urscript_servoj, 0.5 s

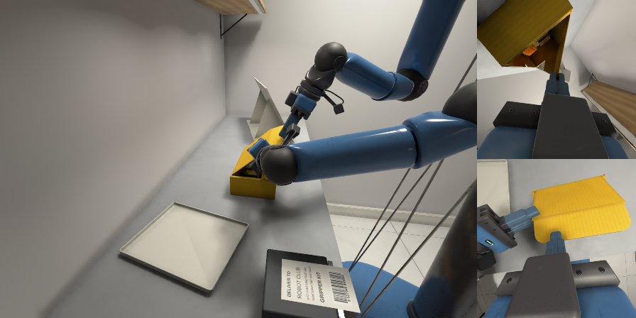R joints -31 2 109 -13 -90 31, 482 -32 195, 42 -1 -91, -3 -100 0, 0. L joints 0 13 63 74 -71 30, 548 15 142, 25 -91 -33, 68 -8 73, 4. Torso joints 816. Base. Camera 502 624 423, 16 -89 -44, -98 -18 0
servoj([-0.5445, 0.0359, 1.8990, -0.2334, -1.5624, 0.5348]) # right
rq_move(255) # right
servoj([0.0035, 0.2186, 1.0921, 1.2933, -1.2361, 0.5166]) # left
rq_move(244) # left
set_torso([0.816])
set_base([0.000, 0.000, 0.0000])

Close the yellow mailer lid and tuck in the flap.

servoj([-0.5320, 0.0288, 1.6875, -0.2353, -1.3490, 0.5733]) # right
rq_move(254) # right
servoj([0.0071, 0.2073, 1.0663, 1.3318, -1.2203, 0.4212]) # left
rq_move(255) # left
set_base([0.000, 0.000, 0.0001])
